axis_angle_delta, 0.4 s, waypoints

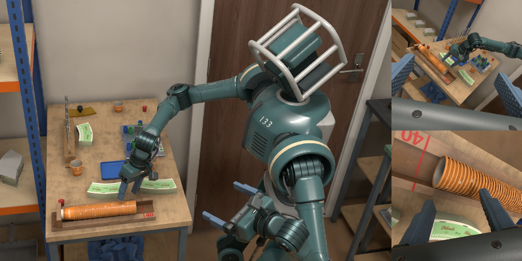R 526 -32 85, 29 12 -95, 68 67 29, 60. L 297 339 395, 60 -78 -20, -75 -63 20, 110. Base. Camera 554 1231 1287, -15 -79 -59, -99 14 7

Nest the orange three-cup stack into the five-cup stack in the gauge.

right position: 2.7 -2.3 0.9; rotation: 0.59 0.22 -0.78 25.4
left position: 0.0 0.0 0.0
base: 0.0 0.0 0.0
